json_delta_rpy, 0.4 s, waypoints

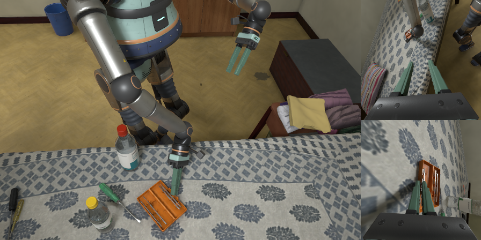R 487 -317 23, 40 -67 -63, -10 -71 69, 5. L 420 87 304, 8 -69 -72, -84 34 -42, 40. Camera 730 -609 896, -39 50 -77, 76 64 3

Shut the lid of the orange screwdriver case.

{"right": {"position": {"x": 1.0, "y": -0.5, "z": 9.1}, "rotation": {"roll": 7.8, "pitch": -1.5, "yaw": -0.1}, "grip": 0.08}, "left": {"position": {"x": -0.1, "y": 0.0, "z": 0.1}, "rotation": {"roll": 0.1, "pitch": 0.0, "yaw": 0.0}}}
